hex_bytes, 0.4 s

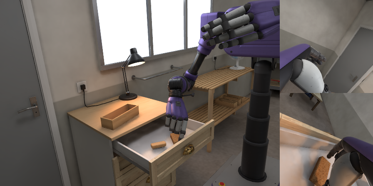R 189 668 1164, -21 98 -4, 6 -3 -100, 93, tips 26 1 218, 26 164 220, 11 76 130, -17 70 115, -38 69 104. L 320 31 870, -70 39 59, 67 8 74, 168, tips 26 18 216, 37 -182 218, 7 -183 219, -22 -184 213, -49 -181 180. Camera 710, -2 30 95, 100 7 0

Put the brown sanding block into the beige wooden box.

8147F68AF80080080070D80080080080080080080080080F8008008008008008008007FF800800800800000800800800800800800800800800800800800800800800
